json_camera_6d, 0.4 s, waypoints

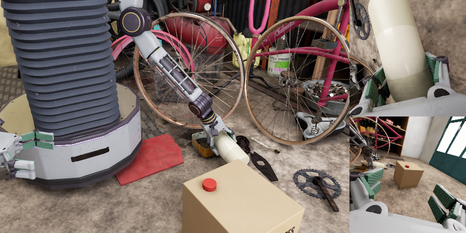R -345 102 742, 99 15 9, 0 49 -87, 112. L 213 122 1219, 48 74 46, -82 57 -6, 82. Camera 803, 0 -87 -49
{"right": {"position": [-0.345, 0.102, 0.742], "rotation": [0.172, -0.857, -0.486, 0.005, 0.494, -0.869], "gripper": 0.112}, "left": {"position": [0.213, 0.122, 1.219], "rotation": [0.310, 0.350, -0.884, -0.820, 0.568, -0.063], "gripper": 0.082}}

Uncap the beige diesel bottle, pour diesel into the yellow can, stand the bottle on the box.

{"right": {"position": [-0.346, 0.102, 0.742], "rotation": [0.172, -0.857, -0.486, 0.005, 0.494, -0.869], "gripper": 0.112}, "left": {"position": [0.213, 0.122, 1.218], "rotation": [0.310, 0.344, -0.886, -0.819, 0.570, -0.065], "gripper": 0.068}}
